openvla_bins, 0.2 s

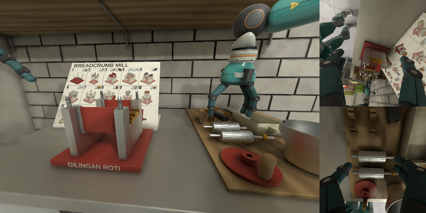R 224 15 347, 1 93 37, 100 -1 0, 98, tips 0 -58 146, 12 57 147, -12 57 147. L -331 -62 212, 41 86 31, -22 -24 95, 126, tips 0 75 146, 12 -74 147, -12 -74 147. Base. Head -20 14. Camera 186, 0 -97 -24

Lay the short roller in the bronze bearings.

128 144 132 129 128 127 199 128 128 128 128 128 128 128 128 128 128 128 128 128 128 128 254 128 128 128 128 128 128 128 128 128 128 128 128 128 128
